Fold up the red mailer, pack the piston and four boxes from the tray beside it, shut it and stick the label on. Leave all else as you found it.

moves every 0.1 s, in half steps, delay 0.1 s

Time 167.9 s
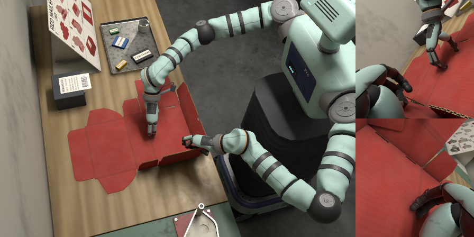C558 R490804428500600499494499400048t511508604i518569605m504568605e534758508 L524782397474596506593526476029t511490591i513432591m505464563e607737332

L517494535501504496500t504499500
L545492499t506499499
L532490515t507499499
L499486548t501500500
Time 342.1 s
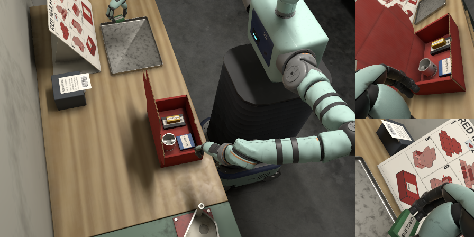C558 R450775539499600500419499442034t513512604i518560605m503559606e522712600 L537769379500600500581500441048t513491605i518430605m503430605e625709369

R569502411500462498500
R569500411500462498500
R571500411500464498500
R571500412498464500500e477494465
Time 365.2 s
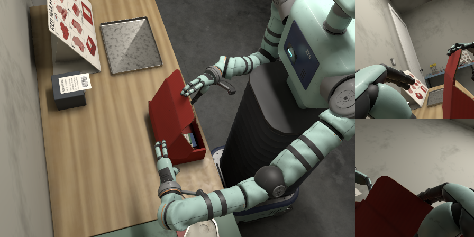C558 R520751425436544437469410470081t513490603i518594602m504590606e604782504 L505754373514565575551560438081t513510603i518411604m504410605e576742350

R515524511518500483500i499485505 L504502540
R514522515521498478500e510500498 L503502538
R513520519523498478500i498488503e498502507 L503500536
R511518518523500478500e487502505 L502498524
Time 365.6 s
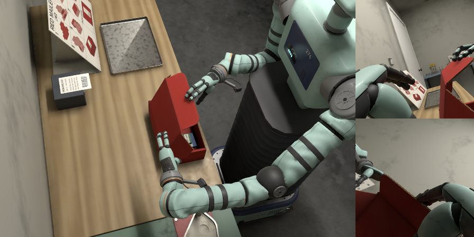C558 R524756428441557442460418460081t513490603i519586605m504590606e609782504 L506755382514565575551560438081t513510603i518411604m504410605e578748352

R510516514523500476500i498494502e476502502
R507514511523500476500e467500498
R504512509523500478500i498494502e457500494
R499512506523500478500e452500491
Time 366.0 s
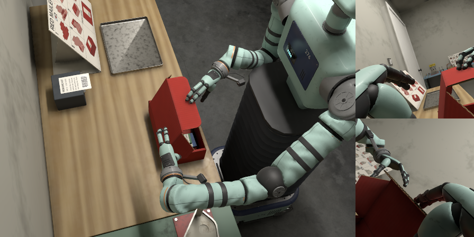C558 R527759430453574452447433448081t513490603i518586605m504590606e604782505 L506755384514565575551560438081t513510603i518411604m504410605e579749353

R497512505521500478500i498497501e448498488
R495510503519502479500m500499500e446494489
R494508501518502481500i499500500m499497500e448494488
R496504501514500488500i501504499m499494501e467494490
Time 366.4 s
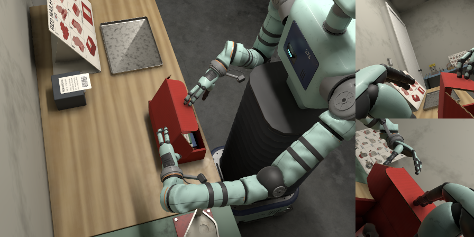C558 R527762431465587465438451439081t513490603i516583606m504594604e593782503 L506755384514565575551560438081t513510603i518411604m504410605e579749353

Ri501506498
Ri501506498m498492502
R500502502i501504499m498491502
Rm498491502
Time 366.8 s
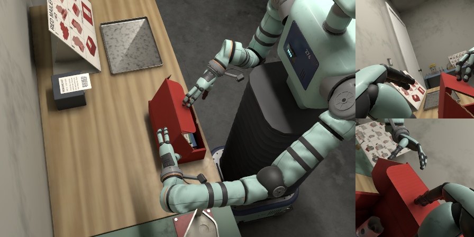C558 R526763431469590470436457436081t513490603i517586605m504594604e589781502 L506755384514565575551560439081t513510603i518411604m504410605e579749353

Rm499491502
L499496504
Rm499493501
hold
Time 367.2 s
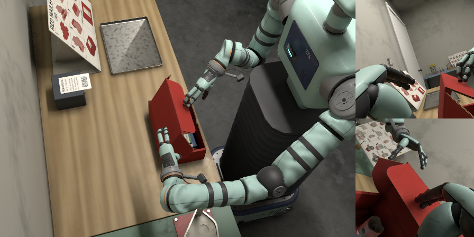C558 R526763431469590470436457436081t513490603i518589604m503589605e589781502 L506755385514565575551560439081t513510603i518411604m504410605e579749353

Rm499495501
Rm499497501
Rm499498501
hold
R498498500498500500500m499499501
R496488499486500512500e494500532
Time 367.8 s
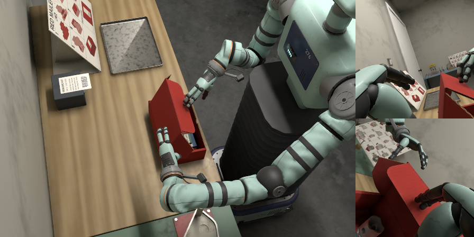C558 R526763431469590470436457436081t513490603i518589604m503587606e589781502 L506755385514565575551560438081t513510603i518411604m504410605e579749353

R493478498475500523500m500499500e499502554
R485468498468498530500m501499500
R474462504464494531500m501500500
R461462532471484517500
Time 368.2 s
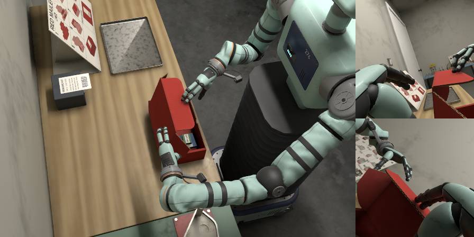C558 R523757430455576454446435446081t513490603i518589604m503588606e589781511 L506755385514565575551560438081t513510603i518411604m504410605e579749353

R450464564482472500500
R446466583489464490500m500501500
R449468587494462485500
R457476568498464482500m500501499
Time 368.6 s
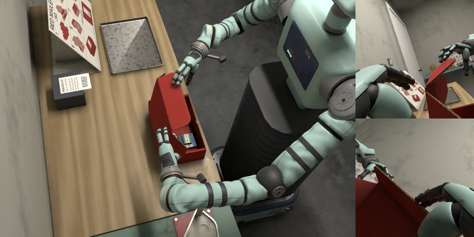C558 R513750443467570437457429443081t513490603i518589604m503589606e573770537 L505755385514565575551560439081t513510603i518411604m504410605e579749353

R462484548498470482500e429362588
R460488539498474484500e456414538
R452492530500468482500m500501500e468482485
R446496524498454476500e454514446
